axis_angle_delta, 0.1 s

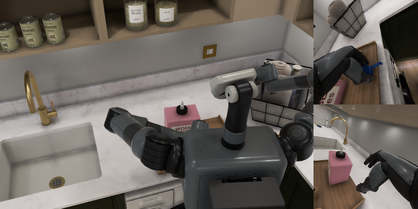R 623 -117 1152, -6 45 -89, 62 72 32, 71, tips 17 3 124, 27 90 125, 6 90 124, -13 40 67. L 429 -51 958, 0 1 -100, -63 78 1, 37, tips 17 -19 124, 26 -72 125, 6 -72 125, -13 -40 67. Camera -619 228 2108, 78 -1 -63, -4 -100 -3

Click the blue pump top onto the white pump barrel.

right position: 0.0 0.0 0.0; thumb: 0.0 0.0 0.0; index: 0.0 0.0 0.0; middle: 0.0 0.0 0.0; ring: 0.0 0.0 0.0
left position: 0.0 0.0 0.0; gripper: 2.9; thumb: 0.0 -0.4 0.0; index: 0.0 0.5 0.0; middle: 0.0 0.5 0.0
